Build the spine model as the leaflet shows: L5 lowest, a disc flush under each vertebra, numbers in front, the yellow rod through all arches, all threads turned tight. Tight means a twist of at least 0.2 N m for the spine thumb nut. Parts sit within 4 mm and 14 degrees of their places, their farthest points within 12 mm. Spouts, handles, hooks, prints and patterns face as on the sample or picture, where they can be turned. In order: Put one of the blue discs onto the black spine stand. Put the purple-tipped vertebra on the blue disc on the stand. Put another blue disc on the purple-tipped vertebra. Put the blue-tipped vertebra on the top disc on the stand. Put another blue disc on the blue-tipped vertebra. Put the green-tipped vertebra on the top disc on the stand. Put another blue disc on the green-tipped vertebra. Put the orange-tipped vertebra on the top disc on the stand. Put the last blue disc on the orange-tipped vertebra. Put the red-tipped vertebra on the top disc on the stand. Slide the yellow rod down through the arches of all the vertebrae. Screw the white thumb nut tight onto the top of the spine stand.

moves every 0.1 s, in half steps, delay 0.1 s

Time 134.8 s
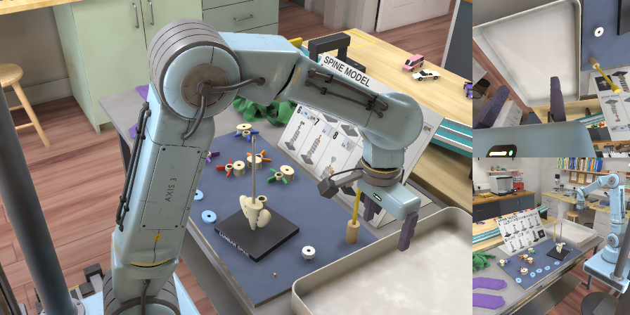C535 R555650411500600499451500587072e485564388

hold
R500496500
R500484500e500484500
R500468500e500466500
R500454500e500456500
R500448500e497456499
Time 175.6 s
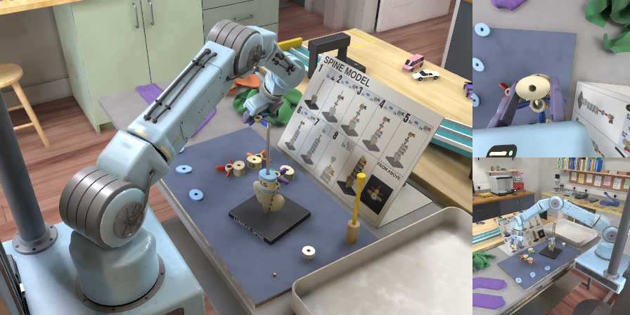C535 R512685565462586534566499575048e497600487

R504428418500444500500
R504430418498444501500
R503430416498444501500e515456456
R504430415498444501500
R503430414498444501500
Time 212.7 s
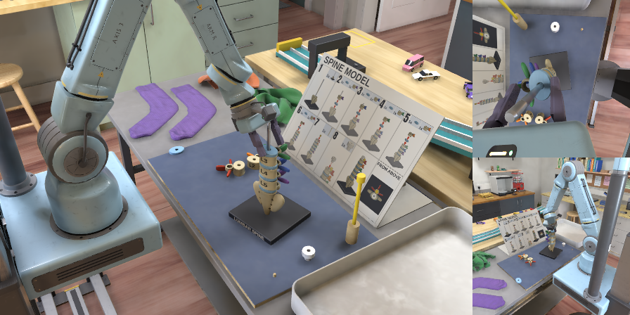C535 R512663482537586464431499427053e459548481

R499500498
R494498499
R481492512
R468486529500502500500
R458492554500512500500
R456506574501526502500
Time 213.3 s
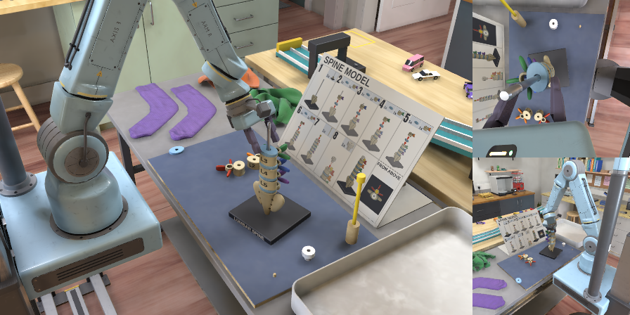C535 R508661484537586464431499428053e456546481

R471534583501540502500
R487558586500554500500
R497570586500560500500
R498570585500560500500
R500568584500558500500
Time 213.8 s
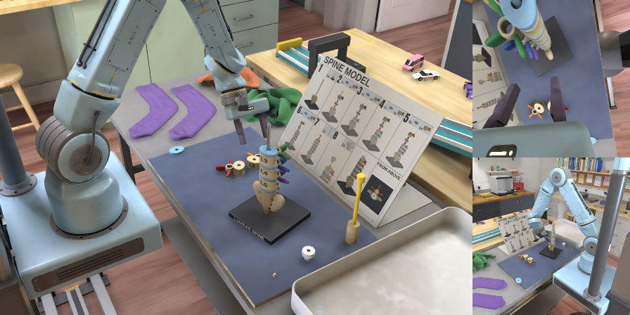C535 R502671506519586452408499461053e464558498

R501570586500558500500
R503570585500558500500
R503570585500560500500
R507568585501558502500
R507564580503554501500
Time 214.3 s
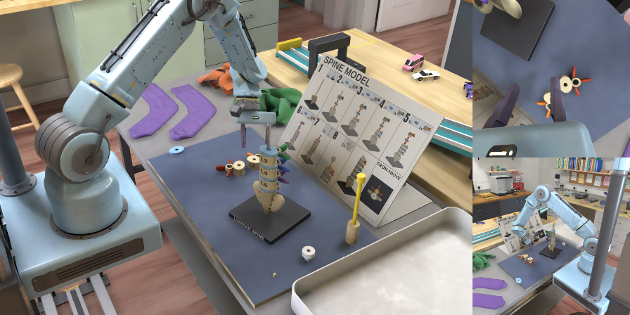C535 R502690529491585448401500516053e477582515

R507550561502542499500
R505534542500530500500
R503516520500516500500
hold
hold
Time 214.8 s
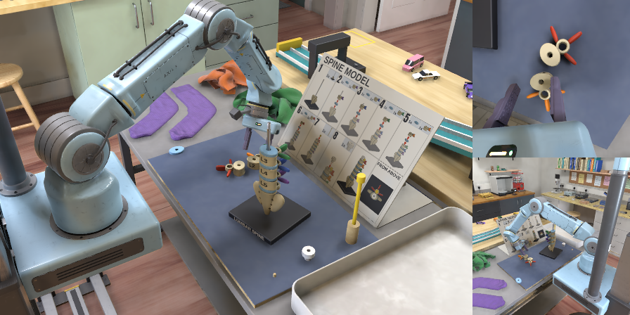C535 R503702544474585455413499549053e483599522

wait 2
R500500500
R500502500
R500514500
R500528500500498500500
R500538500
